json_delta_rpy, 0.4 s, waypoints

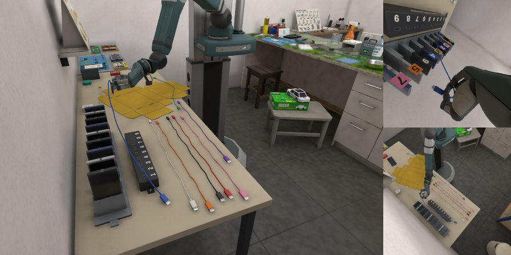R 444 -607 237, -4 -99 -16, 100 -4 0, 0, tips 16 39 107, 19 52 110, 7 46 61. Base. Camera 1336 -573 556, -82 26 -51, 31 95 0

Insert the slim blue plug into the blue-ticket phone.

{"arm": {"position": {"x": 1.4, "y": -0.4, "z": -0.9}, "rotation": {"roll": 0.0, "pitch": 0.1, "yaw": 0.0}, "thumb": {"thumb_x": 2.9, "thumb_y": 15.2, "thumb_z": -9.2}, "index": {"index_x": 2.6, "index_y": -15.9, "index_z": -12.0}, "middle": {"middle_x": 0.0, "middle_y": 0.0, "middle_z": 0.3}}, "base": {"forward": -2.9, "left": 0.0, "turn_left": -0.2}}
